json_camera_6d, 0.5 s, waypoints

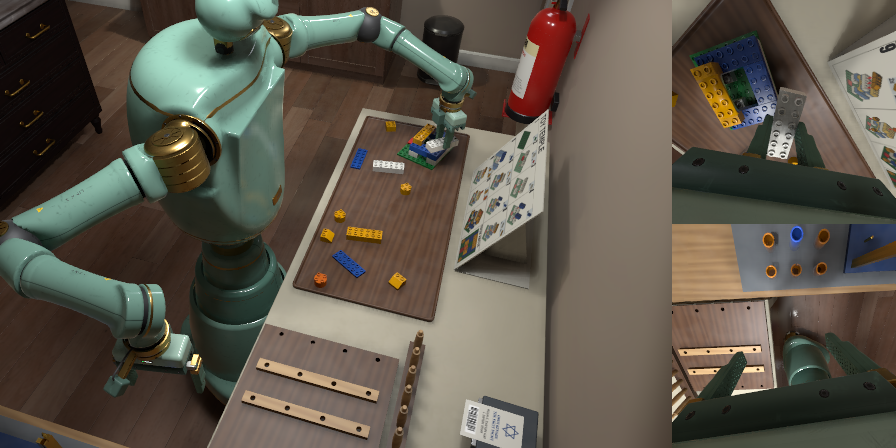R -294 271 934, -2 70 72, -99 -9 6, 110. L 322 -250 1625, -3 69 72, 41 67 -62, 31. Base. Camera 1091, 2 -70 -72
{"right": {"position": [-0.294, 0.271, 0.934], "rotation": [-0.107, 0.710, -0.696, -0.994, -0.090, 0.060], "gripper": 0.110}, "left": {"position": [0.322, -0.250, 1.625], "rotation": [0.910, -0.282, 0.304, 0.414, 0.666, -0.621], "gripper": 0.031}, "base": [0.000, 0.000, 0.000]}

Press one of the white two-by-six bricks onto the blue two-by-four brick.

{"right": {"position": [-0.294, 0.272, 0.934], "rotation": [-0.106, 0.710, -0.696, -0.994, -0.090, 0.060], "gripper": 0.110}, "left": {"position": [0.331, -0.282, 1.651], "rotation": [0.706, -0.500, 0.502, 0.708, 0.523, -0.475], "gripper": 0.021}, "base": [0.000, 0.000, 0.000]}
